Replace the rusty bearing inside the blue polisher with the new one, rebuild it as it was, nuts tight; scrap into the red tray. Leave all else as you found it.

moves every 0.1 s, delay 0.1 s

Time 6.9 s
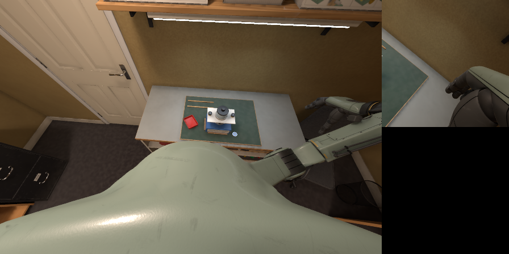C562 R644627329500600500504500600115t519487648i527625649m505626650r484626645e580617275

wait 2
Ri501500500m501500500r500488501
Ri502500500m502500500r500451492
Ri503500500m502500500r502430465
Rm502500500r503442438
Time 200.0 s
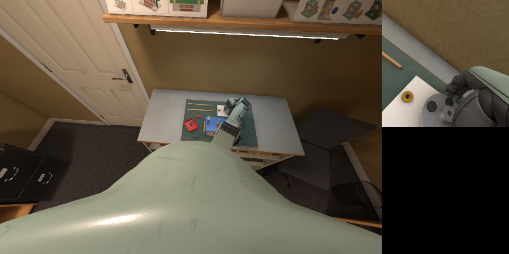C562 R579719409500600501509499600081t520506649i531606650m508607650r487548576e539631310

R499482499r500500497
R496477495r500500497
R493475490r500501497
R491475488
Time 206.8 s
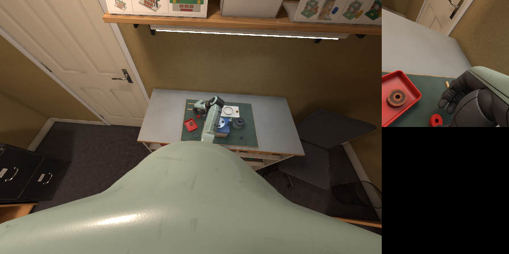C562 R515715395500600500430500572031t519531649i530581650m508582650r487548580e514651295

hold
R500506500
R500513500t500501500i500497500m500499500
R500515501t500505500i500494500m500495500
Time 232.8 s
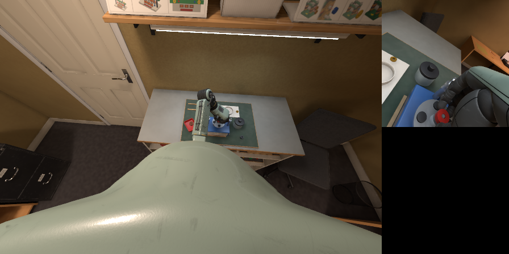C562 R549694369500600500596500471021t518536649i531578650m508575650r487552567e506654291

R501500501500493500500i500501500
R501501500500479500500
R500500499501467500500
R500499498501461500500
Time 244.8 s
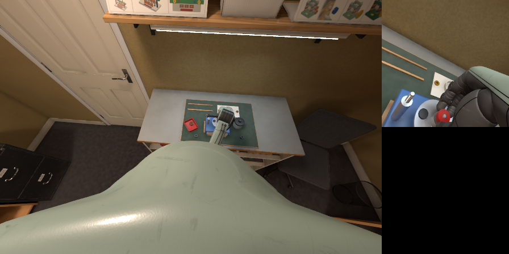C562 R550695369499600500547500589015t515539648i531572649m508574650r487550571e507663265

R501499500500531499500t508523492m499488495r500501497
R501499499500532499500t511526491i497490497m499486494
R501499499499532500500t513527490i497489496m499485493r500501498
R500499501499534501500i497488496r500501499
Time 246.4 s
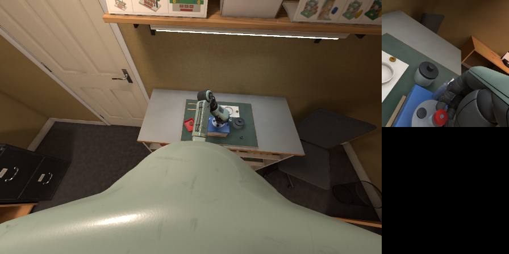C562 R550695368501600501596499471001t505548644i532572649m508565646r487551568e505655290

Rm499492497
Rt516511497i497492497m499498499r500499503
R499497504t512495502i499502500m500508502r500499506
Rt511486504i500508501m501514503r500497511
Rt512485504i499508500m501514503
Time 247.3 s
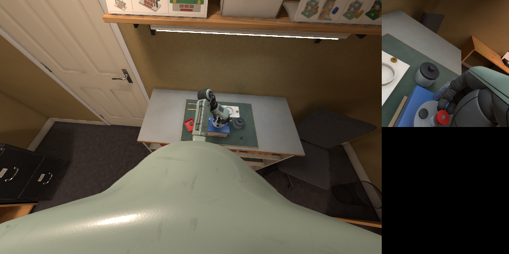C562 R549694369500600500596500471032t522529649i531581650m508580650r487548580e505654291

R500500500500485500500
R500500499500471500500
R500500498500463500500
R500500499500460500500
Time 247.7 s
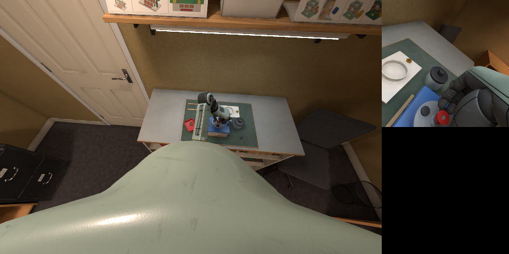C562 R550694369500600500600500508030t520531649i531580650m508580650r487548580e505658281

R500501499501461500500
R500501499501463500500
R500500500501464500500
R500500500501466500500
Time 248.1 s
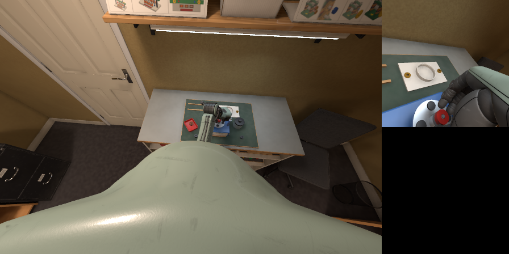C562 R550694369500600500579500561029t520532649i531580650m508580650r487548580e505662268

R500500500501468500500
R500501499501468500500
R500500500500468500500
R501500500500468500500
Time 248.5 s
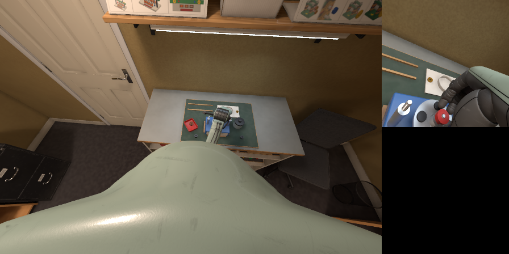C562 R550694369501600500541500591029t520532649i531580650m508580650r487548580e507662265

R501500500500468501500t500501500
R500501500500469501500t500505500i500496500m500497500
R500500500500471500500t500508500i500493500m500493500
R501500500500479500500t500510500i500490500m500490500
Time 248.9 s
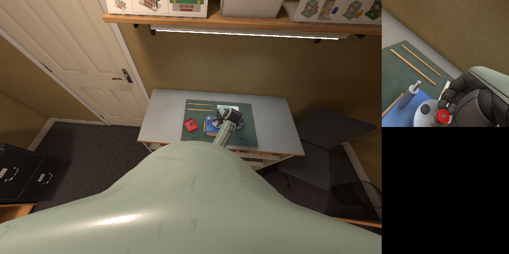C562 R550694369501600500495500600022t520536649i531577650m508577650r487548580e512661269

R500500500500490501500t499500500i500495500m500495500
Rt500508498i499497499m500498499
Rt501520493i498492496m499494496r500500497
Rt502531489i498487495m499489495r500500496
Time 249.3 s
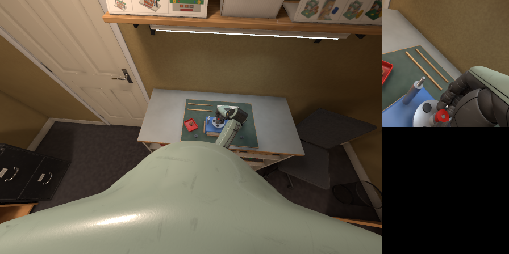C562 R550694369500600500486500599018t521537649i531575650m508574650r487548579e514661270

Rt502531488i498485495m499488494
R500499500500503500500i498484494m500487494r500500496
R500500501500512500500
R500500501500522500500r500500497
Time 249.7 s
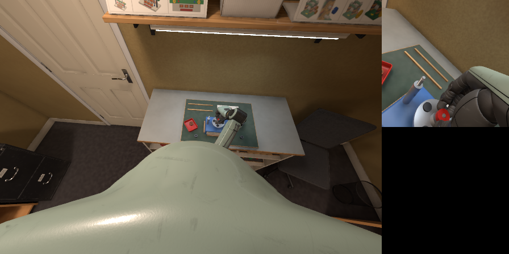C562 R550695369500600500494500600016t520538649i531574649m508574649r487548574e513661269

R500499500500528500500t503531488i497486495r500501497
R500499500500531499500
R501500501500531499500t507530489i497487496m499484494r500501497
R501499500500531500500
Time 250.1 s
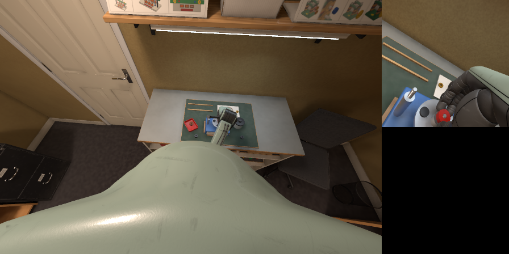C562 R550695369500600500538500593014t513540648i531571649m509575649r487549571e508662265

R502499500500531500500t512529489m498484493r500501497
R502500500500532500500
R503499499500533500500t516529489m498483492r500502499
R503499499499532499500t519528489
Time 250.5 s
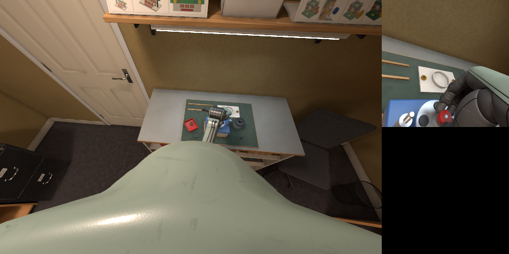C562 R549695369499600501576500565012t508541647i531568649m507577650r487551568e506662267

R501500499500493500500t522528490i497492497m500481492
Rt525528489i497494497m500480491
Rt526529489
Ri497491496
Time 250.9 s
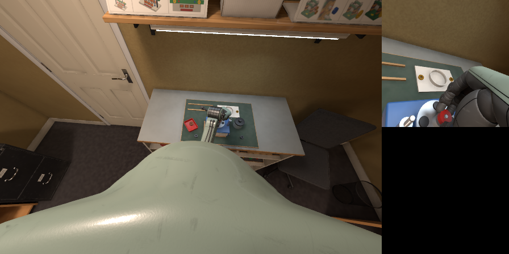C562 R548695370499600502571499571013t511541647i532570649m509577650r487552568e505662266

hold
Rt517521493i497493497m499486494
R501499500t505506499i499498500m500496499
Rt500499500i500501500m500501500
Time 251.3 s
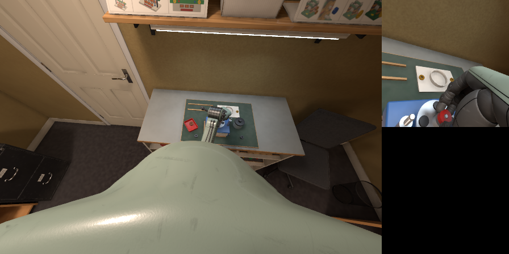C562 R548695369499600501571500571014t510541647i532570649m509578650r487552568e505662266

R501498500i500501500
Ri500502500
Rt501500500i500502500m500500499
Rt501498500i500504500m500503500
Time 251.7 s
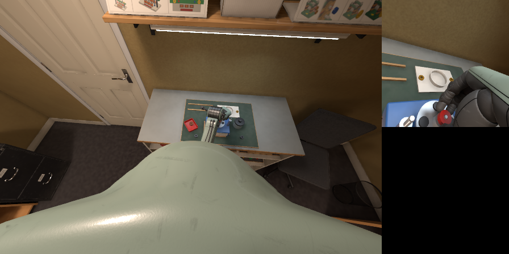C562 R549694369499600501571500570018t509538647i532572649m509579650r487552568e505662266

Rt505493500i499507500m500506499r500498504
Rt508492501i499508501m500504500r500497507
R500498500t507497501i499504501m499500500r500497508
R500490500t504497501i499504500m500501500r500499507
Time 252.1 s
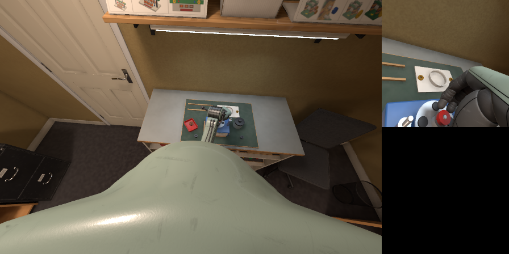C562 R549694369499600501571500570032t517531648i531580650m508583650r487549575e505662266

R501481501t502495500i500506500m500505500
R505476506500496500500t501491500i500509500m500509500r500500503
R510478512500492500500t501490500i500510500m500510500
R519488523500489500500t501489500i500511500m500511500
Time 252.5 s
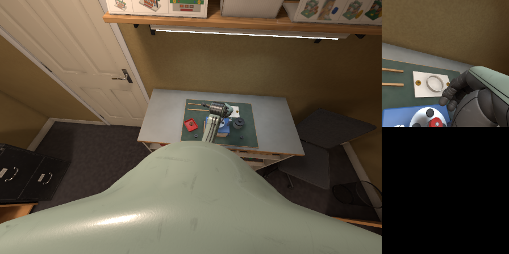C562 R551685372499600501567499574048t519523648i531589650m508592650r487548579e508661272

R526500533499487500500t501489500i500511500m500511500
R530509539500485500500t500489500i500511500m500511500
R531514541501485500500t500489500i500511500m500511500
R530517538501486499500t500489500i500511500m500511500
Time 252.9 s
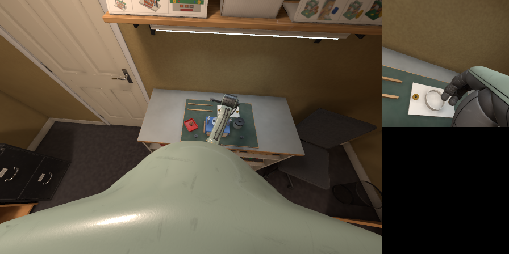C562 R563687388499600500550501587076t519509649i531604650m508606650r487548580e517655285

R528518535501486499500t500491500i500508500
R524520530501487499500m500503500
R520522525501489499500m500499500
R517524522501490500500m500499500
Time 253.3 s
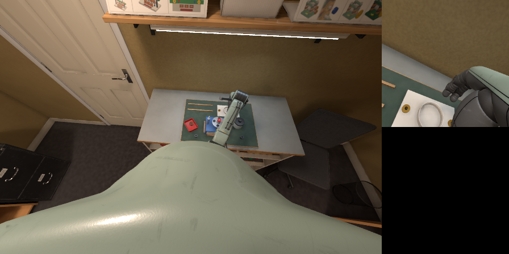C562 R574696401500600499532501595092t519501649i531612650m508613650r487548580e527646297

R513525517502490500500
R509526512502491499500
R507528509501492499500
R505526507501492500500
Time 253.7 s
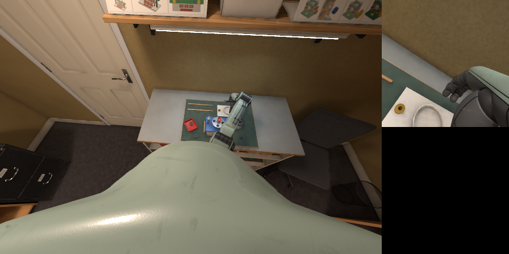C562 R579707408500600500518500598092t519500649i531612650m508612650r487548580e534639304

R502523504501493500500
R501517501500496499500
hold
R499501499
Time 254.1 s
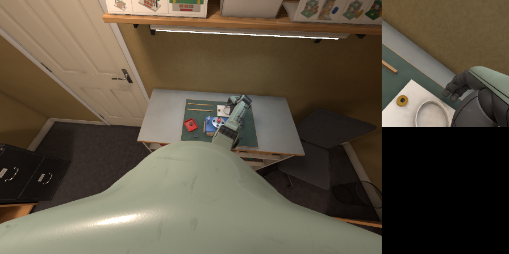C562 R580714409500600500511500599092t519500649i531612650m508612650r487548580e537634308

R499500499501500500500
hold
hold
R498508502500499500500
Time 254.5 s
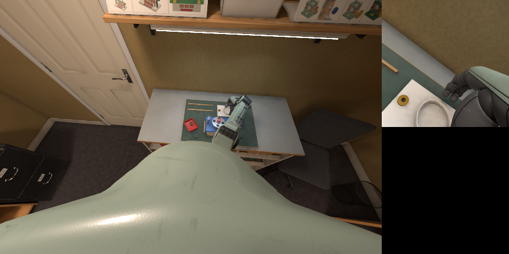C562 R580714409500600501511499599092t519500649i531612650m508612650r487548580e537635307

R496515502t500502500i500498500m500498500
R497515502t500506500i500495500m500495500
R499511501t500509500i500491500m500492500
R500506500t500511500i500490500m500490500
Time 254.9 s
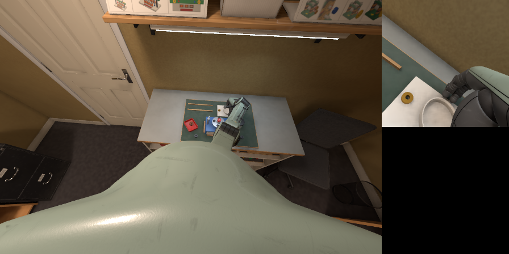C562 R579720409500600501510499600082t519506649i531606650m508607650r487548580e539631310

Rt500511500i500489500m500489500
Rt500501500i500499500m499500500
Rt501513500i499495500m500496499r500500498
Rt502526498i499490499m500491498r500500496
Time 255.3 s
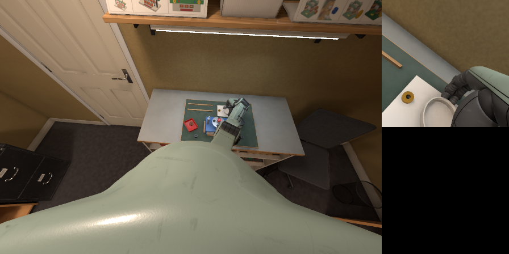C562 R579721409500600501510499600077t519507649i531603650m508604650r487548579e539631311

Rt502534496i498485499m500486497
R500499500m500486498r500500496
R499491500t502534496i498482499m500484498r500500497
R499481500r500500497
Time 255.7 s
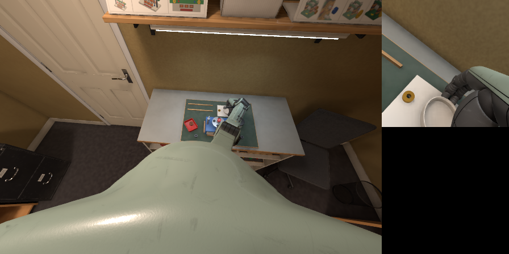C562 R579720409500600501510499600075t519509649i531603650m508603650r487548574e538632309

R498472498r500501497
R496468494
R495468492m500484497r500501497
R492467490
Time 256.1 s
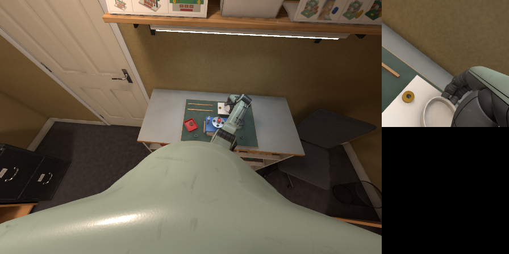C562 R577707407500600501510499599074t519509649i531603650m508603650r487549571e534640303

R489466486r500501497
R487466482
R484467478
R482467475r499502499
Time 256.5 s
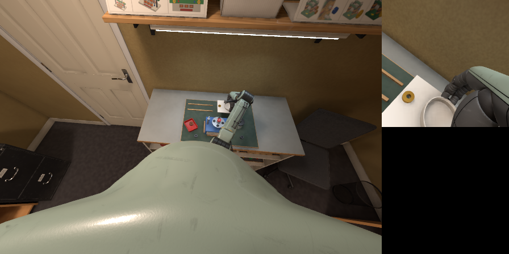C562 R572692399501600502510498599074t519509649i531603650m508603650r487550568e529647295

R479467472
R477467469
R476467467499500501500
R476466466
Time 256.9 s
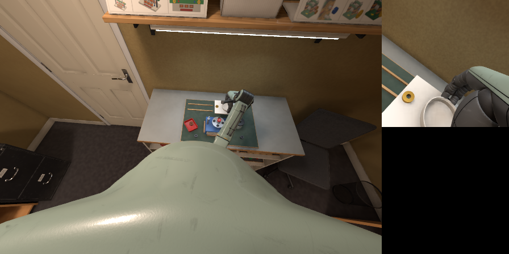C562 R562677386501600502510498599074t519509649i531603650m508603650r486552567e523653286

R476471466
R476480467
R480496473
R486513481499500501500
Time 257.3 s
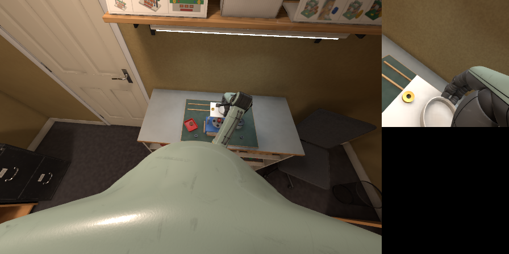C562 R552669372501600502511498599074t519509649i531603650m508603650r486552567e517658278

R492522489
R497521495
R499513499
R500505500
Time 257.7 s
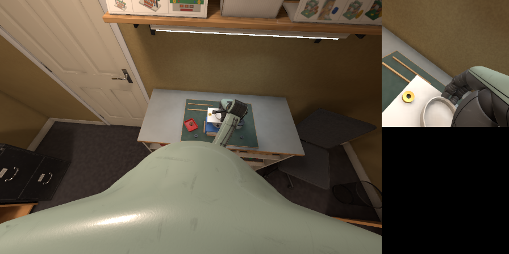C562 R550677369500600501511499599074t519509649i531603650m508603650r486552567e513660272

hold
hold
R499503500
R499507500500501500500
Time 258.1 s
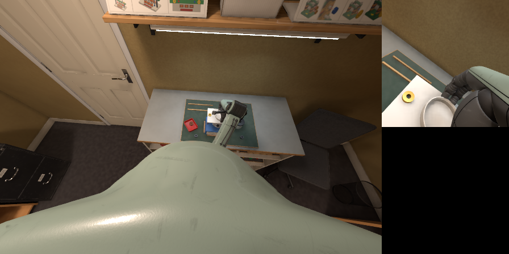C562 R550678369500600501511499599074t519509649i531603650m508603650r486552567e513660272

R500508500
R500507500
R500506500
R499506500
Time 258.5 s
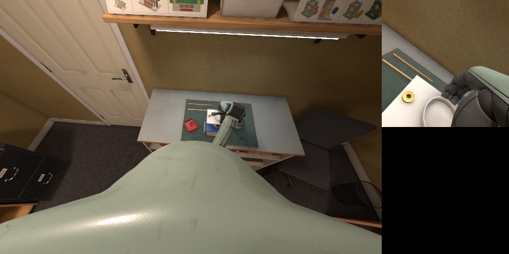C562 R550682369500600501511499599074t519509649i531603650m508603650r486552567e512661270

hold
hold
hold
hold
R500503500
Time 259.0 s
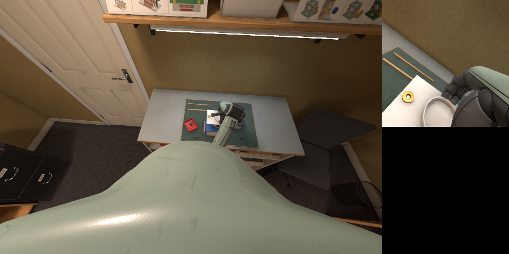C562 R550683369500600501511499599074t519509649i531603650m508603650r486552567e512661270

R500507500
R500508499
R500507499t501526497i499487499m500488498
R500505500t500509500i499496500m500496500
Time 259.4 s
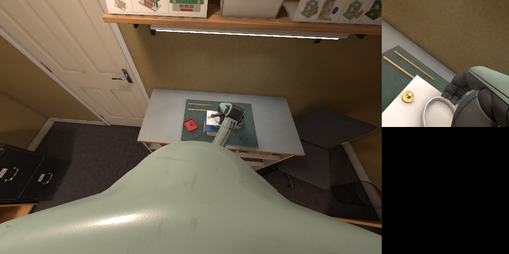C562 R550686369500600501511499599074t519509649i531603650m508603650r486552567e511661269

R500502500t500499500i500501500m500501500
hold
Ri500501500m500501500
Rt501500500i500501500
Rt500498500i500503500m500503500
Rt500494500i499507500m500507500r500498503
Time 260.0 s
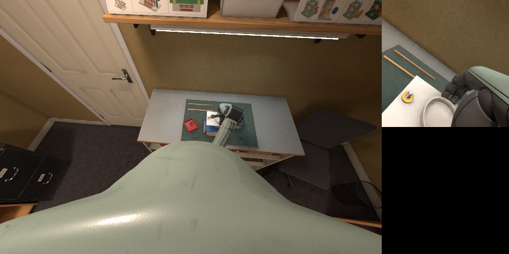C562 R550687369500600501511499599080t519506649i531606650m508605650r486552567e511661269

Ri499505500r500499506
Rt500497500m500503500r501499506
R500497500r501499507
R500493500t500501500i500499500r501498507
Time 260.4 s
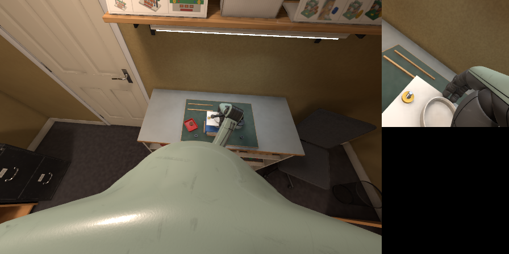C562 R550687369500600501511499599090t519501649i530611650m508611650r487550574e512661269

R500487500t500505500i500495500m500496500
R500482500t501508500i500492500m500493500r500499503
R496475498500502500500t500510500i500490500m500490500
R490469496500504500500t500511500i500490500m500489500
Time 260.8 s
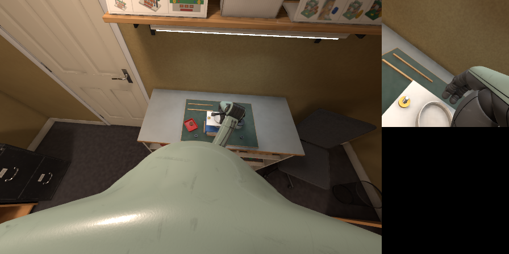C562 R549679369500600501513499599075t520509649i530602650m508604650r487548580e512661271

R479470491499506500500t500511500i500489500m500489500
R468477486499506500500t500510500i500489500m500489500
R460488482499506500500t500509500i500489500m500489500
R456496480500507500500t500509500i500489500m500489500
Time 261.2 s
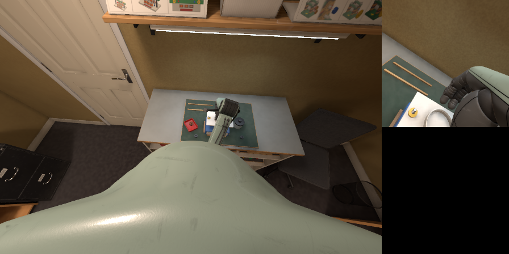C562 R536669363500600501522499598048t519522649i530588650m508590650r487548580e508662268

R456505480500508500500t500509500i500495500m500495500
R458513481499507501500t500503500i500496500m500495500
R463524484499507501500t500503500
R469534487499507501500t500503499m500497499
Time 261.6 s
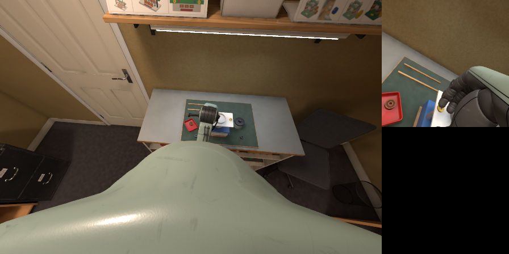C562 R518674355500600501533499594034t520528649i530581650m508582650r487548580e500664254

R476542489500507500500t500499500m500499500
R483546492500507500500t499500500
R488547494500507501500t501509499i500496499m500496499r500500498
R492548496500507501500t500502500i501500500m501500500r499500500
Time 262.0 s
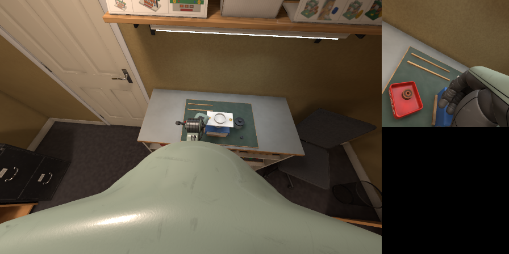C562 R510694351500600500543500590029t519531648i530580650m508580650r487548579e499664241

R495547498500507500500i500501500
R497543499500507500500r500500501
R498533499500505500500m500501500
R499523499500503500500
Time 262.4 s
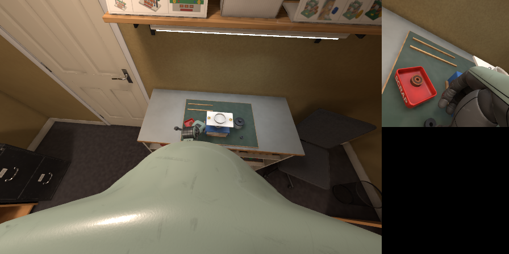C562 R508712351500600499552500585030t519531648i531581650m509581650r486548580e499664237

R500512500
R500504500
R500500500
hold
R500500500
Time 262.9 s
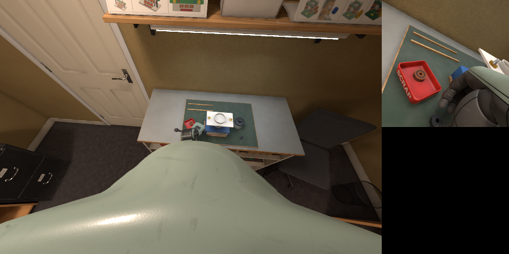C562 R508715351500600499553500585030t519531648i530581650m509581650r487548580e499664237

R501506500
R501513500m500499500
R501515500500501500500t500504500i500497500m500496500
R501513500t500505500i500493500m500495500
